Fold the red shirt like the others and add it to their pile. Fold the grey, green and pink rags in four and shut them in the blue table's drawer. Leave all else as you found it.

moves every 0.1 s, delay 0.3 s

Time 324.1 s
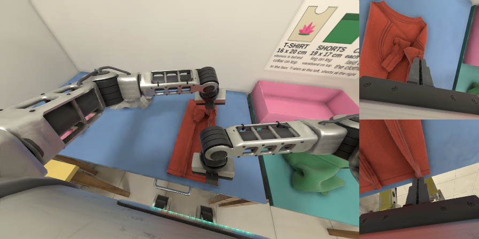C551 R527613274512598485597485479002e591554282 L540600349532589533594476474003e450550318 E512552

R515502497503500506500 L533505493508511506500
R517504497503500506500 L535508492509511506500
R515504497502500506500 L532507493508510505500
R509503498 L519505495505507503500
L506502498
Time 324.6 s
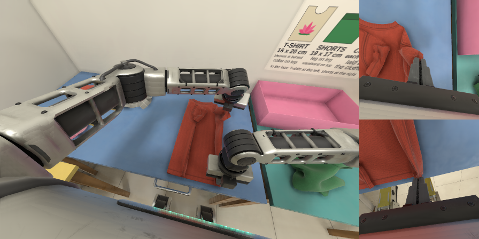C551 R535613272502599489598495478002e603551273 L556598345527588539588494453003e468544316 E512552

hold
hold
hold
hold
hold
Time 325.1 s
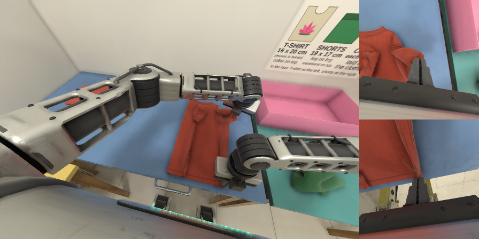C552 R538614272498599490598500478002e610550267 L563600343527587542584500446003e477544313 E512552

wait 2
L498499501499499500500
R494498501499500498500 L486495504496495498500
R488496502498500495500 L474491506494491495500
R485495503498500493500 L468489508492489494500e467497513
R485496503498500493500 L469491508491489494500
R487498503498500495500 L471496508492489493500
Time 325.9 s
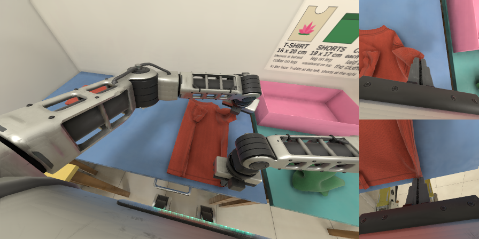C551 R537613272499599489598499478002e608551268 L561599344527587541586498449003e474544314 E512552

R488501503498500496500 L471503507492490491500
R488502502498500496500e480500514 L471506506492490490500
R488502502497500496500 L472507507493490491500
R489504502498500496500 L475511506494490492500
R490506501498500496500 L478514504496491492500
